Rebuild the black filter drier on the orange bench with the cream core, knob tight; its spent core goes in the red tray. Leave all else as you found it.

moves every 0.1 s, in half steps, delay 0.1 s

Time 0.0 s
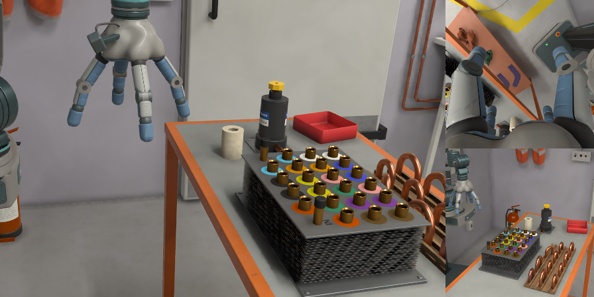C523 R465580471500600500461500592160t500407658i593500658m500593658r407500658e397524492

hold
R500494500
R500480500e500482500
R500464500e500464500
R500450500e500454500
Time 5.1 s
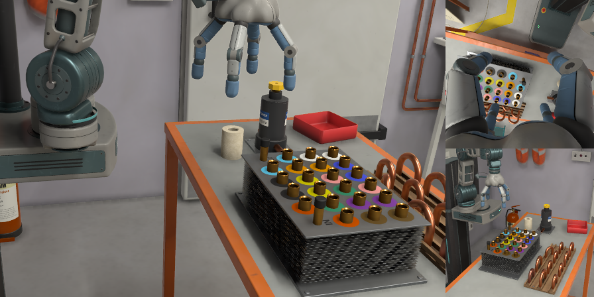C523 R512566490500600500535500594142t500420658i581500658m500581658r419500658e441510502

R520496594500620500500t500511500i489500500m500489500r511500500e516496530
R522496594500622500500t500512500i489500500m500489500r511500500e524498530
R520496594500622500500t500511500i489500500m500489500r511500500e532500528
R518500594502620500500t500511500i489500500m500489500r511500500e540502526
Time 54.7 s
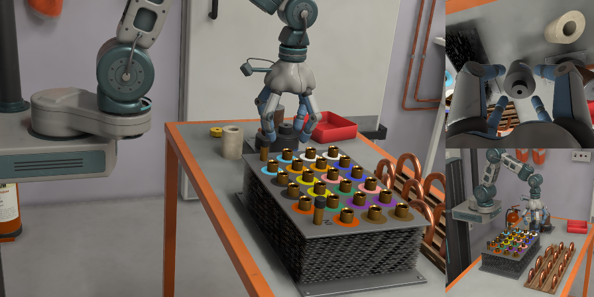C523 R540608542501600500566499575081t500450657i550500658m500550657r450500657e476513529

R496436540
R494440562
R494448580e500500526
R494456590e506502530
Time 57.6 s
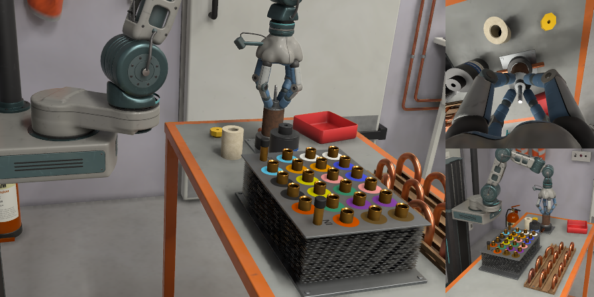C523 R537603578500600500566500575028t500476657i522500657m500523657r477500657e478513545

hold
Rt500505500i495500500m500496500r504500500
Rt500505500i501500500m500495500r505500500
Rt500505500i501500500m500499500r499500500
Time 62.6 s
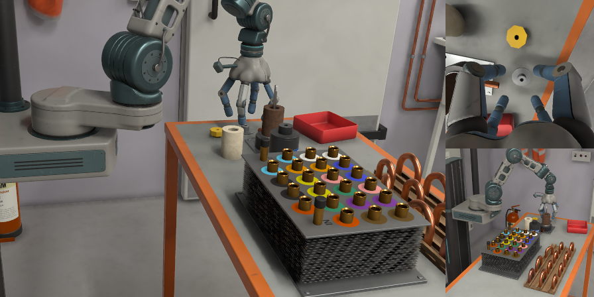C523 R523621606500600500530500595081t500449657i550500658m500550657r451500657e481517562

R530404442
R534410434
R536418428
R536428428
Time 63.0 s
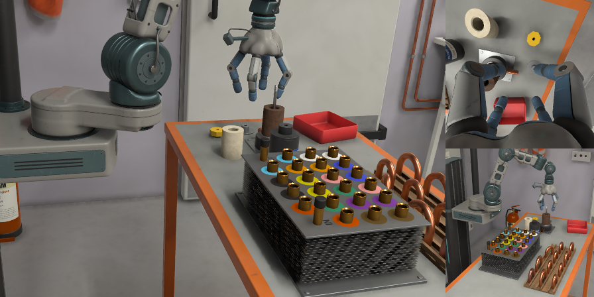C523 R529601595501600500530500595084t500448657i552500658m500552657r449500657e476513551

R532446434
R528466444
R520488462
R512504480
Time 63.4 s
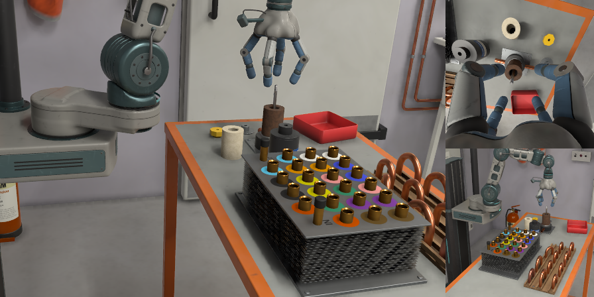C523 R536589581500600500530500595084t500448657i552500658m500552657r449500657e475512544

R504508492
hold
R500502500
hold
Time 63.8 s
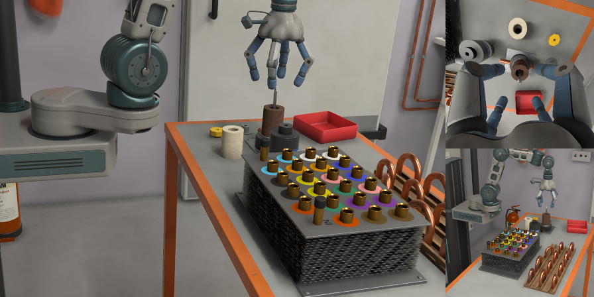C523 R537589578500600500530500595084t500448657i552500658m500552657r449500657e475512543

hold
hold
R500524500t500505500i495500500m500495500r505500500
R500550500
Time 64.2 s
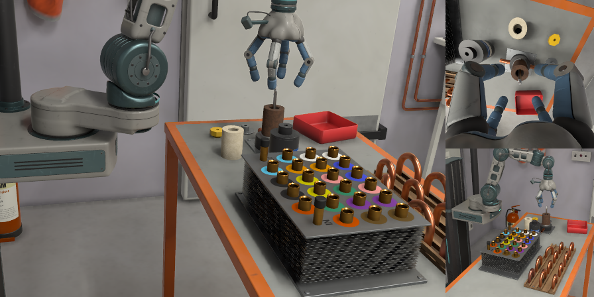C523 R537591578500600500530500595083t500449657i551500658m500551657r449500657e476512543

R500568500i495500500
R500570500t500505500i494500500m500495500r505500500
R500560500t500505500i494500500m500495500r505500500
R500548500i494500500m500495500r505500500
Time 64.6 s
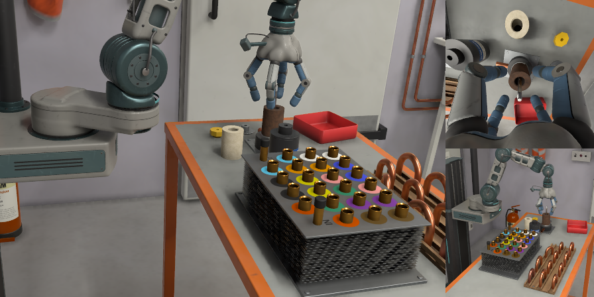C523 R537605578500600500530500595070t500456657i544500658m500545657r455500657e479514545

R500534500t500504500i494500500m500495500r505500500
R500524498t500504500i494500500m500495500r505500500
Rt500504500i494500500m500495500r505500500
R500502500t500504500i494500500m500495500r505500500
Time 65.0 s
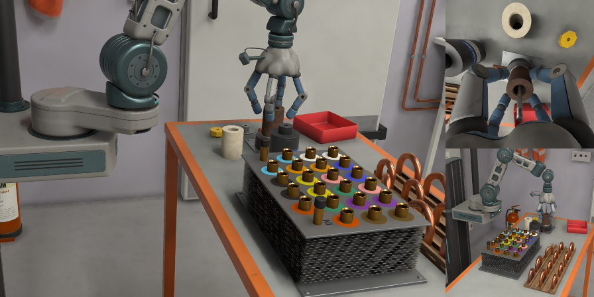C523 R537610578500600500530500595061t500460657i538500658m500540657r460500657e481515546

Rt500504500i494500500m500495500r505500500
Rt500504500i494500500m500496500r505500500
Rt500504500i494500499m500496500r505500500
Rt500504500i499500499m500496500r499500500
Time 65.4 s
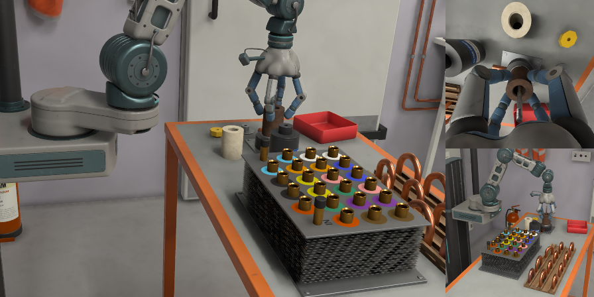C523 R537610578500600500530500595050t500466657i533500658m500535657r465500658e481515546

Rt500504500m500501500r499500500
Rt500502499i494500498m500496499r505500498
Rt500506498i485500495m500488496r514500496
Rt500511496i478500492m500480493r521500493
Rt500512495i478500491m500479491r521500492
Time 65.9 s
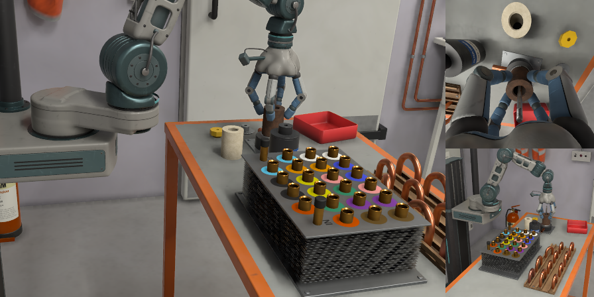C523 R537610578500600500530500595048t500467657i532500657m500534657r466500657e481515546

R500492500m500480492
R500476500
R500450500
R500426500
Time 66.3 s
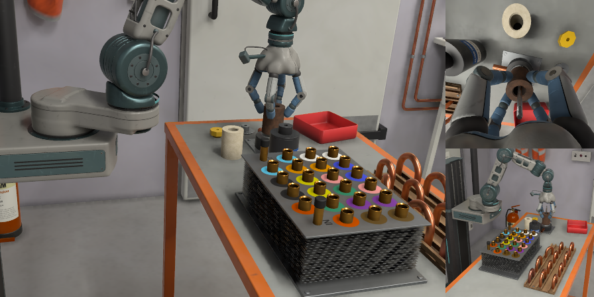C523 R537608578500600500530500595046t500468656i531500657m500533657r467500657e480514545

R500408500
R500398500
R500402500
R500412500e494500494
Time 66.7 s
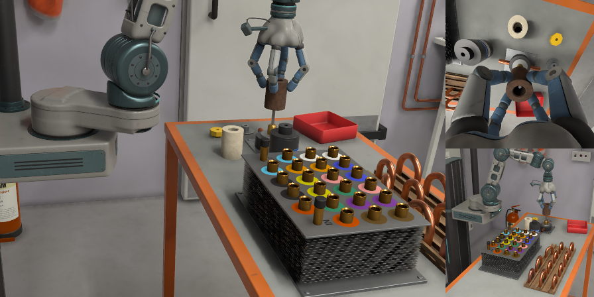C523 R538588578501600500530500595046t500468656i531500657m500533657r467500657e474512543

R512436510e512506508
R536462528
R560494550
R572520562
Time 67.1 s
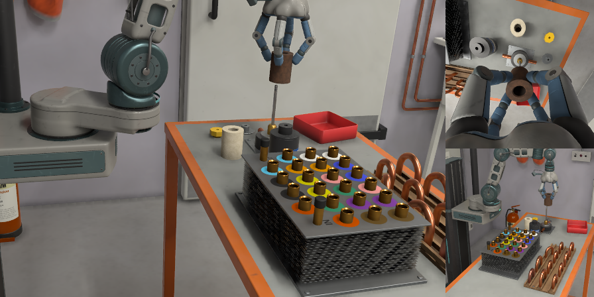C523 R541576580500600500530500595046t500468656i531500657m500533657r467500657e477513546

R576538562
R576546560
R576554560
R572562558
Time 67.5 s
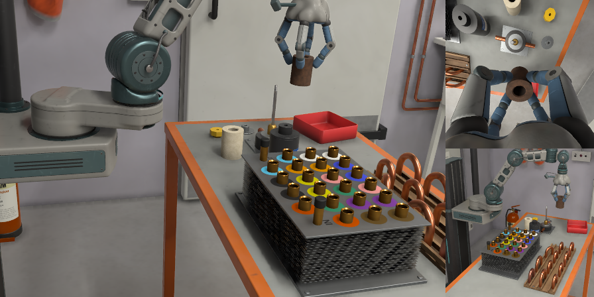C523 R556582593499600499530501595046t500468656i531500657m500533657r467500657e493522559

R566568554
R558572548
R544570536i479501492m501480492r521501492
R530562524
